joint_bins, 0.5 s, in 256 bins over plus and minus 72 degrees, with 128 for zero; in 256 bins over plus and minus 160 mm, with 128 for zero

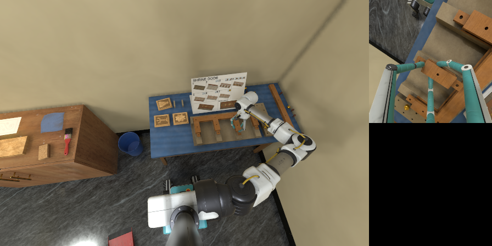R joints 64 69 -82 97 85 -87 28, 452 -472 78, -24 1 -97, 97 0 -24, 38, tips 0 -24 199, 22 13 199, -22 14 199. Torso joints 453. Base. Camera 40 -20 1156, 43 -5 -90, -13 -99 -1

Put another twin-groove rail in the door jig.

126 127 127 127 126 131 128 33 128 132 126 123 126 126 133 125 126 128 128 128 128
